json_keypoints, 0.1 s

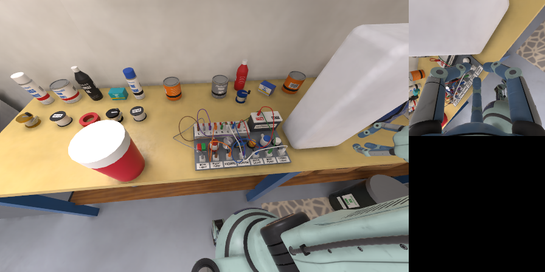R 236 -342 260, 58 -1 -82, -82 0 -58, 28, tips 0 -22 147, 19 11 146, -19 11 147. Base. Head -5 55. Camera 41 204 639, 57 -5 -82, -9 -100 0
{"arm": {"points": [166.5, -340.9, 357.8, 255.4, -341.8, 273.6, 215.8, -341.7, 245.8], "thumb": [0.0, -22.0, 146.7], "index": [19.1, 11.0, 146.3], "middle": [-19.4, 11.4, 146.8]}, "base": [0.0, 0.0, 0.000], "head": [-0.086, 0.958]}

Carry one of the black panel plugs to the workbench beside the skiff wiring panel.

{"arm": {"points": [166.5, -340.8, 357.9, 255.4, -341.7, 273.7, 215.8, -341.6, 245.9], "thumb": [0.0, -21.6, 146.6], "index": [18.9, 11.0, 146.2], "middle": [-19.8, 11.5, 147.2]}, "base": [-0.5, -3.1, 0.000]}
